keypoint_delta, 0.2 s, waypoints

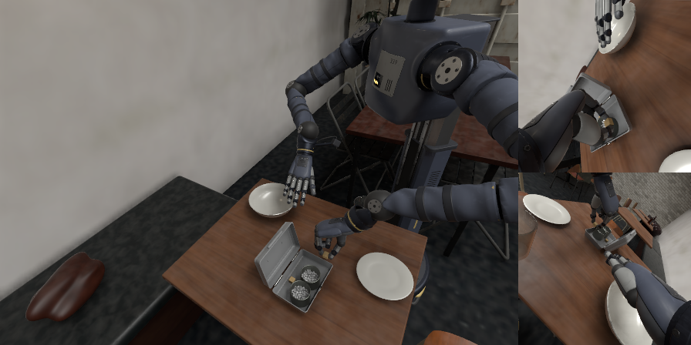R 108 644 728, -3 100 -7, -34 -7 -94, 30, tips 56 104 74, 27 144 97, 5 153 102, -17 145 98, -39 121 88. L 133 646 463, -16 95 -27, 85 -1 -52, 4, tips 15 -33 124, 16 -60 125, 7 -45 65, -10 -42 58, -22 -41 52. Camera 1467, -5 60 80, 100 9 0

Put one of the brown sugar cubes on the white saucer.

R500500500t500500500i500500500m500500500r500500500l500501498 L540499491510500500515500488t501492498i501508498m500500499r500500500l500500500
